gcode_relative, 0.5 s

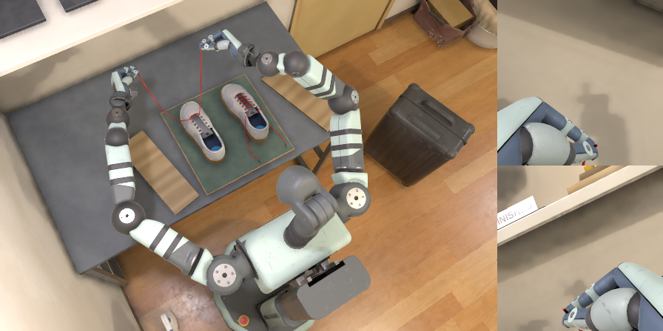R 633 -38 1245, 39 88 -26, 91 -41 0, 0, tips 10 35 106, 14 43 105, 5 37 57, -8 35 50. L 757 141 1086, 37 -86 -35, -93 -36 -9, 0, tips 12 -36 105, 14 -44 106, 6 -37 57, -8 -35 50. Base. Camera -30 280 2260, 27 -23 -94, -51 -86 6

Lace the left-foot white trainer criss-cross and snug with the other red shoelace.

T2 G91 G1 X-14.5 Y46.7 Z-83.1 A13.6 B-3.5 C-14.4 S0.0
